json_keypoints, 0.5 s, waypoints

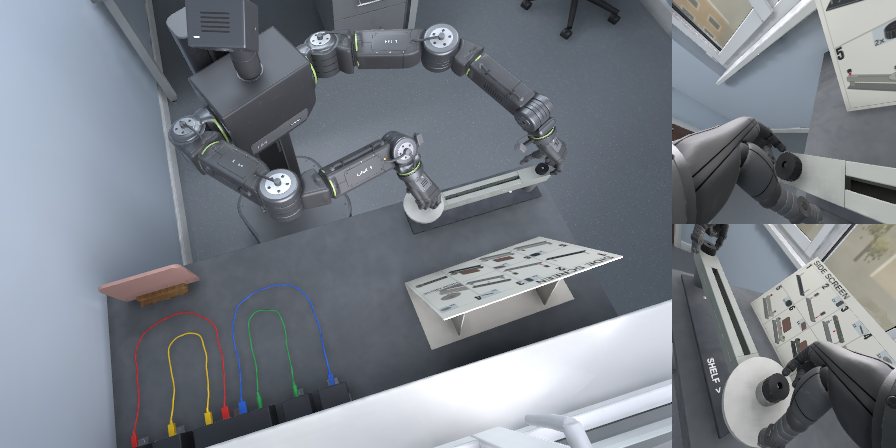R 532 180 151, 0 1 -100, 99 17 0, 48, tips 8 -8 102, 12 69 105, 5 37 62, -8 34 55, -18 34 48. L 664 505 127, 0 0 -100, -92 -39 0, 54, tips 19 14 101, 12 -69 105, 5 -36 62, -9 -34 55, -18 -33 50. Base. Camera 785 -249 1135, -33 19 -92, 62 78 -6
{"right": {"points": [532.0, 179.2, 270.6, 498.4, 174.4, 150.7, 565.1, 185.6, 150.6], "thumb": [8.0, -7.5, 102.2], "index": [12.4, 69.0, 105.2], "middle": [5.1, 36.6, 62.4], "ring": [-8.1, 33.7, 55.3], "little": [-18.4, 33.6, 48.1]}, "left": {"points": [664.7, 504.5, 247.2, 630.6, 490.5, 127.2, 698.3, 519.3, 127.2], "thumb": [18.6, 13.6, 100.7], "index": [12.4, -69.0, 105.3], "middle": [4.8, -36.1, 62.2], "ring": [-8.5, -33.9, 55.2], "little": [-18.2, -32.8, 49.6]}, "base": [0.0, 0.0, 0.000]}

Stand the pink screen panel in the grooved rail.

{"right": {"points": [531.4, 182.1, 270.8, 506.1, 178.2, 150.8, 556.1, 186.8, 150.7], "thumb": [12.5, 8.8, 104.0], "index": [12.2, 69.3, 105.3], "middle": [5.0, 36.6, 62.6], "ring": [-8.2, 34.0, 55.0], "little": [-17.9, 33.1, 49.4]}, "left": {"points": [664.5, 506.9, 246.7, 641.2, 497.0, 126.8, 687.4, 516.8, 126.7], "thumb": [12.7, -10.0, 104.5], "index": [12.5, -68.9, 105.3], "middle": [4.8, -36.2, 62.4], "ring": [-8.6, -33.8, 55.0], "little": [-17.6, -32.8, 48.8]}, "base": [0.5, 0.7, 0.002]}
